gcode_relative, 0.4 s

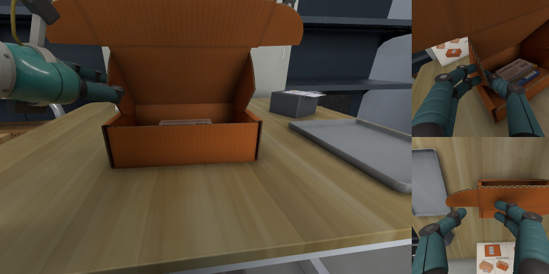R 521 -132 243, 1 0 -100, -4 100 0, 50, tips 0 -34 145, 12 33 146, -12 33 146. L 522 115 133, 90 -37 -25, -43 -86 -28, 1, tips 0 9 145, 12 -13 148, -12 -4 145. Base. Head -6 22. Camera 181 -10 176, 92 -10 -37, -10 -99 0

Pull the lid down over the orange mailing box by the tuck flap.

T1 G91 G1 X0.0 Y0.0 Z0.0 A0.0 B0.0 C0.0 S50.5
T2 G91 G1 X-1.6 Y-2.3 Z2.2 A0.0 B0.0 C0.0 S6.9
T2 M100 (thumb) 0.0 15.2 5.6
T2 M100 (index) 0.0 -19.9 6.9
T2 M100 (middle) 0.0 -9.7 3.1
